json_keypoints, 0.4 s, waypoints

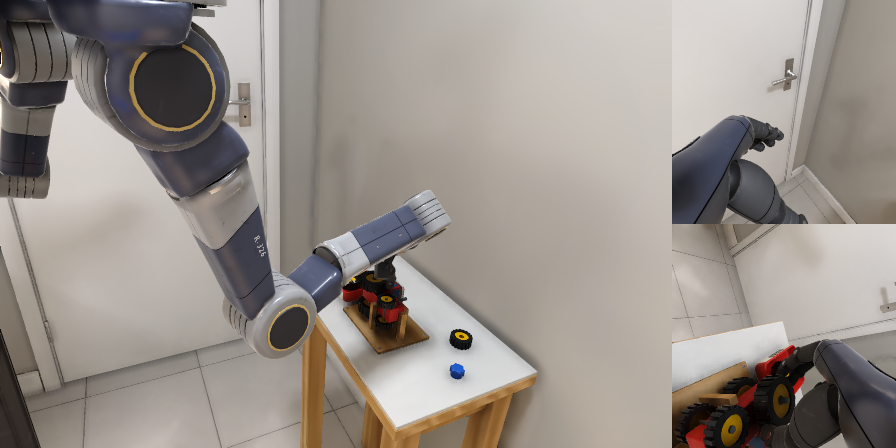R 529 -106 105, 40 9 -91, -22 98 -1, 52, tips 15 12 125, 24 80 126, 6 79 126, -11 42 56, -22 42 51. L 307 420 435, 55 -35 -76, -58 -81 -5, 96, tips 15 12 123, 21 -106 124, 4 -106 125, -13 -107 122, -28 -104 102. Base. Camera -68 -589 579, 64 64 -42, 73 -68 5
{"right": {"points": [481.3, -115.9, 214.6, 537.4, -140.8, 105.3, 521.4, -70.5, 104.9], "thumb": [14.9, 12.4, 124.5], "index": [24.0, 79.6, 125.6], "middle": [6.4, 79.3, 125.7], "ring": [-10.5, 42.4, 56.0], "little": [-22.1, 41.7, 51.2]}, "left": {"points": [240.8, 462.3, 525.6, 273.0, 373.2, 431.9, 340.6, 467.3, 437.4], "thumb": [15.0, 12.0, 123.1], "index": [21.1, -105.6, 124.2], "middle": [4.0, -106.2, 125.3], "ring": [-12.5, -106.9, 121.5], "little": [-28.1, -104.4, 102.2]}, "base": [0.0, 0.0, 0.000]}

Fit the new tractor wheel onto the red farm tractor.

{"right": {"points": [481.9, -115.9, 215.1, 537.3, -142.6, 105.4, 521.2, -68.7, 105.3], "thumb": [14.9, 10.2, 124.5], "index": [23.9, 82.4, 125.7], "middle": [6.4, 82.0, 125.8], "ring": [-9.8, 41.7, 56.1], "little": [-21.3, 40.8, 51.9]}, "left": {"points": [240.6, 461.6, 525.8, 272.9, 372.6, 432.0, 340.5, 466.7, 437.7]}, "base": [-0.2, 0.1, 0.000]}
